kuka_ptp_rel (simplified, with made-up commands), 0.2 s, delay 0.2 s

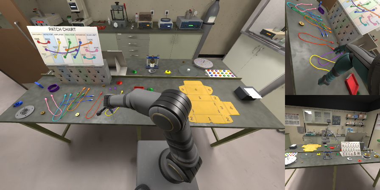R joints -42 21 13 107 -50 21 62, 379 393 132, 4 3 -100, 83 56 5, 81, tips 12 -15 101, 18 94 101, 3 94 103. Torso joints 570. Base. Head 0 50. Camera 16 162 688, 64 0 -77, 0 -100 0

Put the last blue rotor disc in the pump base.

PTP_REL {A1 -0.01, A2 0.06, A3 0.00, A4 -0.07, A5 0.00, A6 0.03, A7 -0.01}
GRIP(80.0)
SET_base({forward -0.1, left 4.5, turn_left -0.01})
